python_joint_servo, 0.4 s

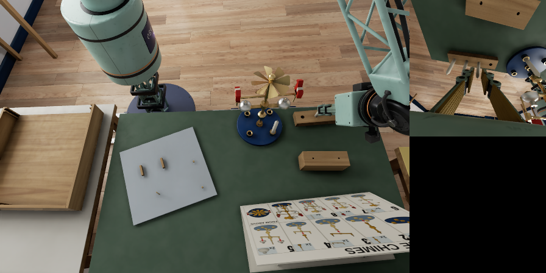R joints 36 64 72 25 67 35, 797 -398 915, -4 50 -87, -100 -7 0, 24. Torso joints 239. Camera 466 -801 1602, -10 41 -91, 99 3 -10
arm.servo_j([0.628, 1.112, 1.259, 0.428, 1.161, 0.617])
arm.gripper.move(0.024)
torso.move(0.239)

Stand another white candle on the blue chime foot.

arm.servo_j([0.627, 1.112, 1.262, 0.429, 1.157, 0.616])
